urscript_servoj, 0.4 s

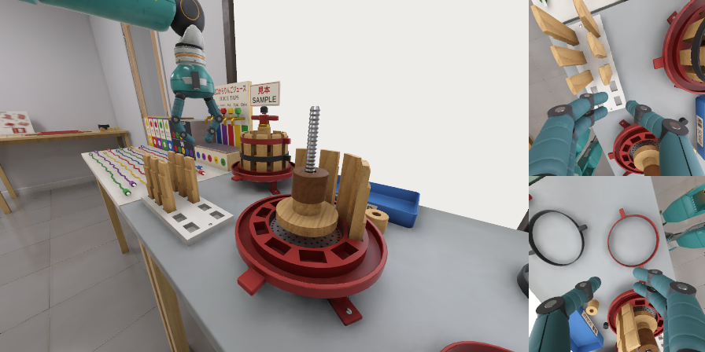R joints 100 64 -72 118 103 -90 -69, 386 -144 214, 0 0 -100, -82 57 0, 44, tips 0 -31 145, 12 30 146, -12 30 147. L joints 93 78 -77 85 -79 89 -7, 506 379 196, -1 1 -100, 83 -56 -1, 24, tips 0 21 145, 12 -20 146, -12 -20 147. Torso joints 477. Base. Head 27 20. Camera 191 42 251, 84 43 -34, 45 -89 0
servoj([1.7423, 1.1100, -1.2491, 2.0564, 1.8046, -1.5715, -1.2085]) # right
rq_move(166) # right
set_thumb([0.000, -0.031, 0.145]) # right
set_index([0.012, 0.030, 0.146]) # right
set_middle([-0.012, 0.030, 0.147]) # right
servoj([1.6185, 1.3607, -1.3517, 1.4821, -1.3770, 1.5589, -0.1242]) # left
rq_move(206) # left
set_thumb([0.000, 0.021, 0.145]) # left
set_index([0.012, -0.020, 0.146]) # left
set_middle([-0.012, -0.020, 0.147]) # left
set_torso([0.477])
set_base([0.000, 0.000, 0.0000])
set_head([0.4702, 0.3463])

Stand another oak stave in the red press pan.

servoj([1.7380, 1.1070, -1.2524, 2.0527, 1.8026, -1.5698, -1.2110]) # right
rq_move(164) # right
set_thumb([0.000, -0.032, 0.145]) # right
set_index([0.012, 0.031, 0.146]) # right
set_middle([-0.012, 0.031, 0.147]) # right
servoj([1.5491, 1.3989, -1.4156, 1.4511, -1.3802, 1.4485, 0.1153]) # left
rq_move(225) # left
set_thumb([0.000, 0.017, 0.145]) # left
set_index([0.012, -0.015, 0.146]) # left
set_middle([-0.012, -0.015, 0.147]) # left
set_torso([0.478])
set_base([0.000, 0.000, -0.0002])
